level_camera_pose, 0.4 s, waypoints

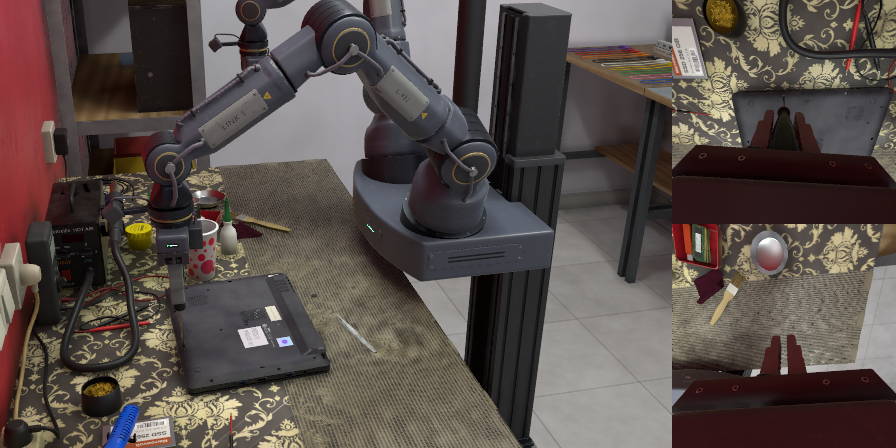R -186 514 1836, 0 100 0, -24 0 97, 8. L -247 618 1121, 0 100 0, -18 0 98, 26. Base. Camera 747, 0 41 91, 100 -1 0
R453629709500600500476500597008 L438655530500600500482500598026 B500500500

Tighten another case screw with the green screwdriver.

R453629709500600500476500597009 L438655530500600500412500548000
